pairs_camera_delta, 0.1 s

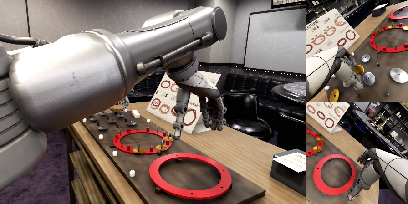R 97 62 539, -3 97 24, 80 -12 58, 104, tips 9 -10 133, 25 112 135, 7 113 135, -11 113 131. L -171 38 1074, -3 99 10, -100 -2 -6, 18, tips 16 -27 123, 18 -74 124, 7 -48 68, -11 -46 60. Camera 376, 3 -97 -24

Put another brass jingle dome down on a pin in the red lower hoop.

R: position x=+0 y=+0 z=+0 rotation rx=+0.1 ry=-0.1 rz=+0.0 | L: position x=+44 y=+8 z=-31 rotation rx=+0.5 ry=-4.3 rz=-1.3 grip=-15 thumb thumb_x=+1 thumb_y=-6 thumb_z=-1 index index_x=+1 index_y=+6 index_z=-2 middle middle_x=+0 middle_y=+0 middle_z=+0 ring ring_x=+0 ring_y=+0 ring_z=+0
